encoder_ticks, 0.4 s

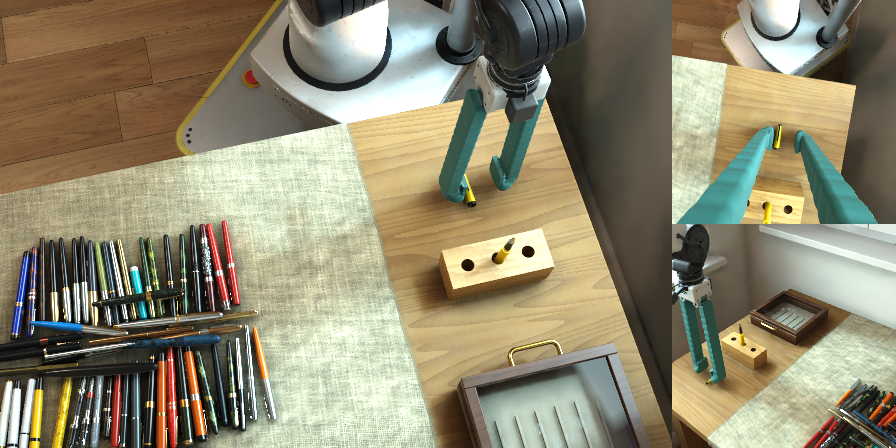R joints -58 -3 127 0 56 11, 300 392 786, 0 0 -100, -74 68 0, 49. Torso joints 116. Camera 954 530 2110, -33 -20 -92, -52 85 1
1384,2013,3496,2049,2684,2173,49,116

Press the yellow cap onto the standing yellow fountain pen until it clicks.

1383,2019,3507,2049,2666,2174,49,116
